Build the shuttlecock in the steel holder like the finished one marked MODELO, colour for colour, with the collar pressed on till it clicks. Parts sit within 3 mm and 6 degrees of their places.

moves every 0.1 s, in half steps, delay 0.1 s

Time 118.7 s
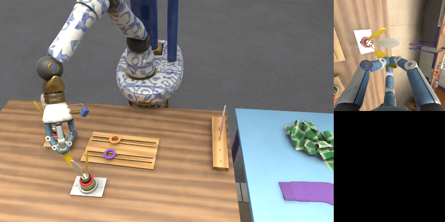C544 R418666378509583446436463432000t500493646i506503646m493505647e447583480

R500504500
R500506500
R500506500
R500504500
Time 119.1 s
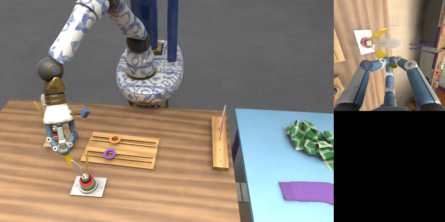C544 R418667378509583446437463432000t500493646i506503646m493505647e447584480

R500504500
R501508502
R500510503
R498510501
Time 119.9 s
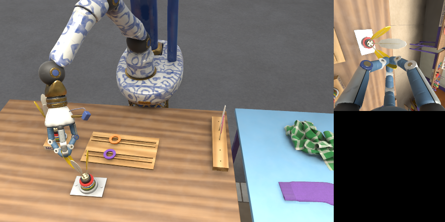C544 R418670379509583446437463432000t500493646i506503646m493505647e447584480

R500504500
R500504500
R500500500
hold
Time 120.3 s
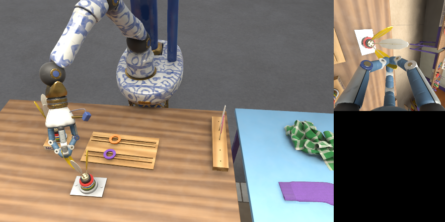C544 R418671379509583446437463432000t500493646i506503646m493505647e446584479

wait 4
Rt500507496i489494493m511493493
Rt500503499i496498498m504497498
Rt500499500i501500500m499500500
Rt500499500i501501500m499501500
R500500500t500498500i502501500m499501500
Rt500498500m499501500
Rt500495500i505503500m496502500
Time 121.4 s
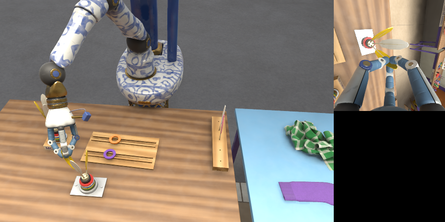C544 R418671379509583446437463432003t500491646i508504646m491506647e446584479

Rt500489500i510506500m491504499
Ri509506500
hold
hold
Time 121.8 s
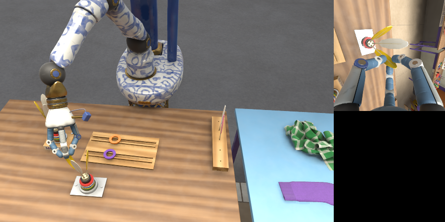C544 R418671379509583446437463432020t500482646i515508646m485509646e446584479

hold
R500498500
R496480501
R493460501
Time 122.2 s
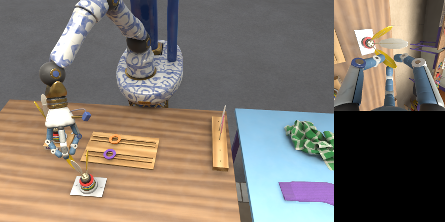C544 R418669379509583446437463432026t500480646i518510646m482511646e447584480

R504444512
R523436523
R553454545
R576480562
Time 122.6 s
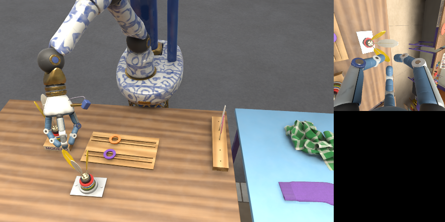C544 R422658384509583445437462432026t500480646i518510646m482511646e451578487

R590498570500500503500
R592502570
R591502571500500503500
R591502571501502504500
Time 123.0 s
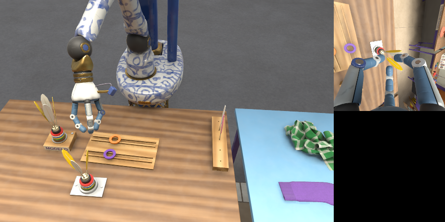C544 R439658396507583445437461433026t500480646i518510646m482511646e458572499

R591502571
R590502570502500503500
R590502570501500504500
R591502569501502504500
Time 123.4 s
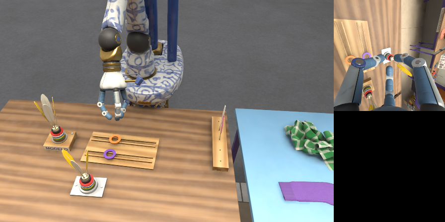C544 R460658413504583444438458434026t500480646i518510646m482511646e466567519

R593502565501502504500
R595504560501502504500
R600504554
R604504549500502503500
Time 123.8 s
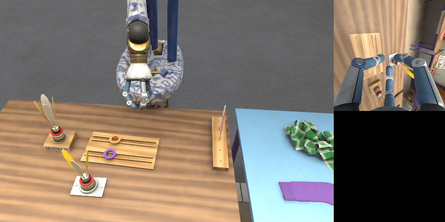C544 R478659424501583444439456435026t500480646i518510646m482511646e469567529

R605504540501502504500
R608506535501502504500
R609506529
R612508527500500503500
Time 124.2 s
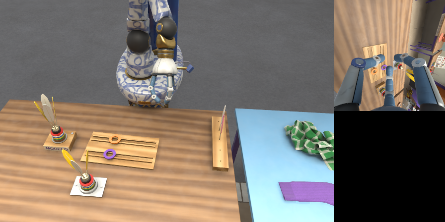C544 R503660433497582444440453435026t500480646i518510646m482511646e474567533

R614508526500500503500
R615506525500502503500
R612506524
R612506524498500501500
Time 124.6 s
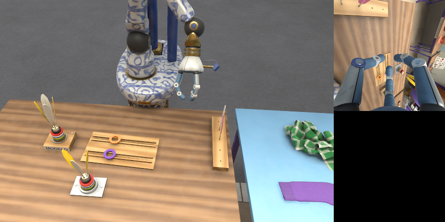C544 R523661438494582443440452436026t500480646i518510646m482511646e474567522

R612508524498500501500e534528390
R614510526
R607520524498500501500
R593532522
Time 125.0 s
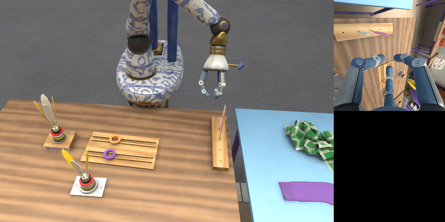C544 R547663443493582443441450436026t500480646i518510646m482511646e480572499

R566540517500500500500
R537540509
R512530503
R503520500
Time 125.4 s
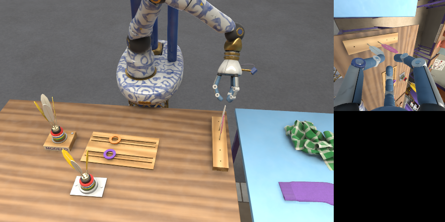C544 R559671446491582443441450437026t500480646i518510646m482511646e492580488

hold
hold
hold
R500500500
R500502500
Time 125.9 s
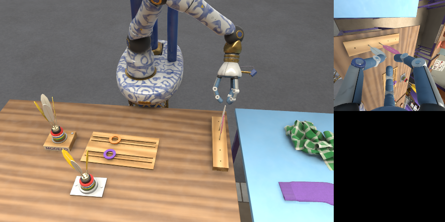C544 R559673446492582443441450437026t500480646i518510646m482511646e493581487

R499516498502494503500
R500532497504488505500
R500542497502490503500
R500542500e508516478
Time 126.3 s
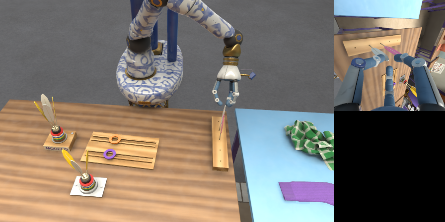C544 R559677446493582444445450433026t500480646i518510646m482511646e494582486

R498532501
R499520498
hold
hold
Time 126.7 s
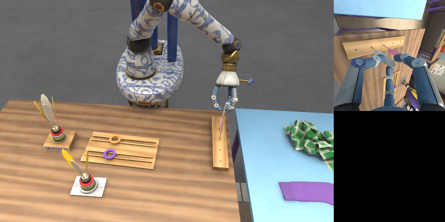C544 R559683446493583444446450432026t500480646i518510646m482511646e496585482

hold
Rt500504500i496498500m504498500
hold
Rt500504500
Rt500504500i496498500m504498500
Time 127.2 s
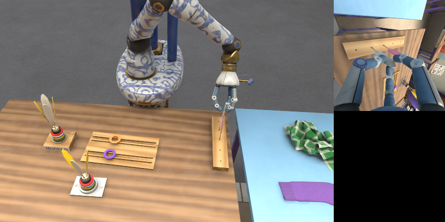C544 R559683446494583444446450432019t500483646i515509646m485509646e496585482

Rt500504500i496498500m504498500
Rt500504500i496498500m504498500
Rt500504500i496498500m504497500
Rt500504500i496497500m504497500
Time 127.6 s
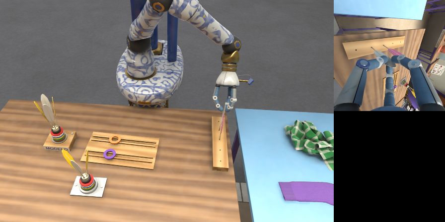C544 R559683446494583444446450432009t500488646i511506647m489507646e496585482

Rt500504500i496497500m504497500
Rt500504500i496497500m504497500
Rt500504500i495498500m500500499
Rt500502499i497499498m504498498
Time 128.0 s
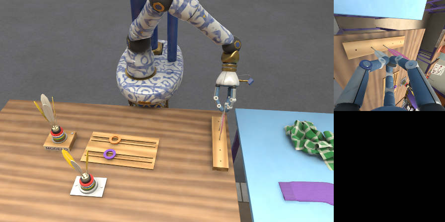C544 R559683446494583444446450432003t500491647i508504647m491505647e496585482

Rt500505496i492496494m509495494
Rt500509494i488493491m514492491
R500494500i487493491m514491491
R500482500m513492492
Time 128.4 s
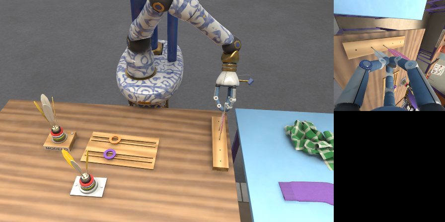C544 R559683446494583444446450432000t500493645i506503646m492505646e496585482

R500468500
R500462500
R488460494501498502500
R462460484
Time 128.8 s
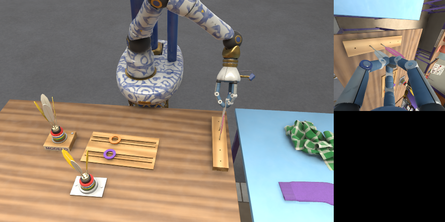C544 R559677445494583444446450432000t500493645i506503645m492504646e494583485

R435464472501494502500
R415476465504488502500
R403486459507482502500e422464546
R397490456508472504500
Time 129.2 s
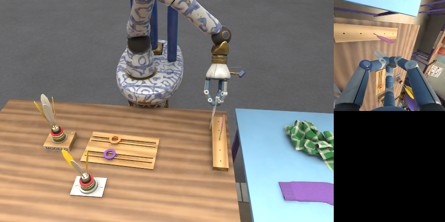C544 R545671439497584445451451428000t500493645i506503645m492504646e483576492

R397492456509466505500
R399492457511460507500
R399492457509456505500e452486552
R396492454508454504500e444494529
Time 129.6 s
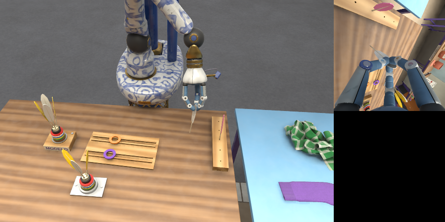C544 R524669431508587451473455415000t500493645i506503645m492504646e469570504

R395492452508456504500e416506497
R393492454505456504500e378524473
R393490454503454500500
R393488457500454500500
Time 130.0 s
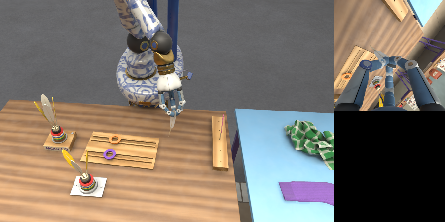C544 R504667422521589459502458409000t500493645i506503645m492504646e452571505

R394490455499456498500
R397490456497456500500
R397492456496454498500
R400492456495454496500
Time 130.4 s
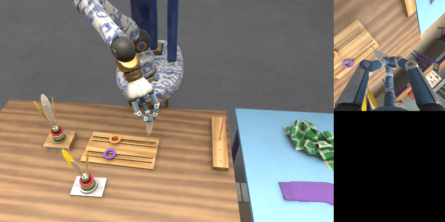C544 R482664413535588467531456415000t500493645i506503645m492504646e420586500

R399492454494456495500e416602477
R400490456491458495500e435598475
R399490454489458493500
R400490456489458493500
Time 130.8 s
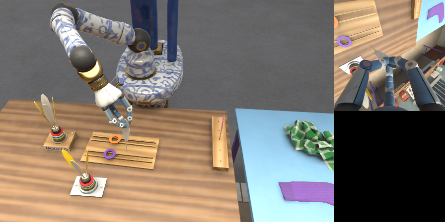C544 R461662404548584475553450432000t500493645i506503645m493504646e402608495

R400492456489460493500
R400490456488468494500
R406490457491476495500
R411490457493484498500e523530444
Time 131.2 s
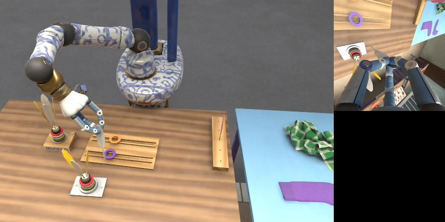C544 R440661395558579482565441451000t500493645i506503645m493504646e398622487

R423494463496492501500e525522448
R444498473
R467502483500500503500
R484504489
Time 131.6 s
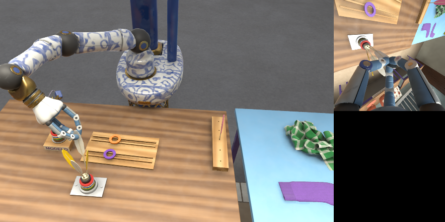C544 R425660389560578484567440457000t500493645i506503645m493504646e402628478

R495504494
hold
hold
hold
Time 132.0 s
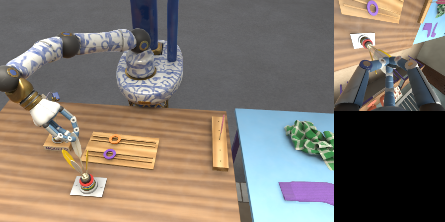C544 R424661388560579484567440456000t500493645i506503645m493504646e403628476

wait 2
R503504498
R505510494
R505512491
R504510492
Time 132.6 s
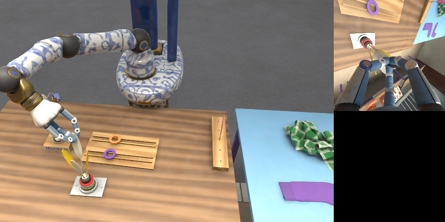C544 R425663387560579484567440456000t500493645i506503645m493504646e404629475

R504508495
R505508496
R503504498
hold
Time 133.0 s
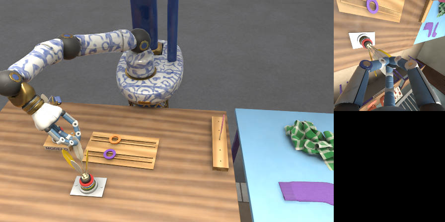C544 R425664386560579484567440456000t500493645i506503645m493504646e404630474

hold
hold
R500502500
R500504500
R502506499
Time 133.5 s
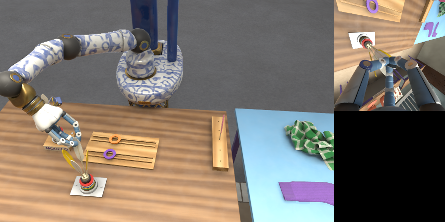C544 R425665386560579484567440456000t500493645i506503645m493504646e404630474

R502506499
R500506500
R500504500
R500506500
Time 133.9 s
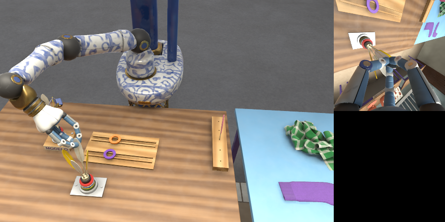C544 R426666386560579484567440456000t500493645i506503645m493505646e404630474

R500500500
hold
hold
hold
